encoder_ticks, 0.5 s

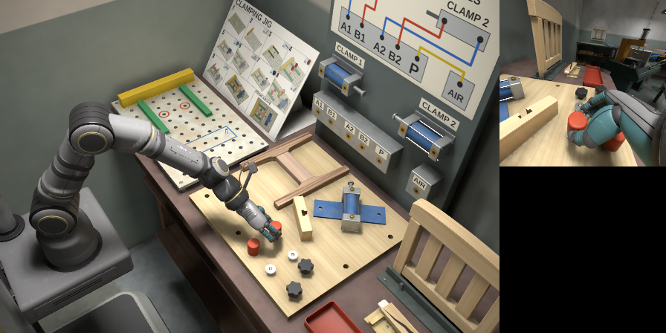R joints 25 23 4 112 -84 34 166, 501 -275 69, 58 -16 -80, -26 -96 0, 25, tips 12 19 104, 18 58 105, 3 57 105. Torso joints 441. Base. Camera 10 -872 1078, 40 58 -71, 82 -57 0
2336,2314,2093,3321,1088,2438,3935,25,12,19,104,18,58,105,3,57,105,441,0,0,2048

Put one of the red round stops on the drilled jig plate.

2267,2215,2153,3379,1159,2491,3880,10,15,39,98,17,43,101,4,51,103,441,0,0,2048
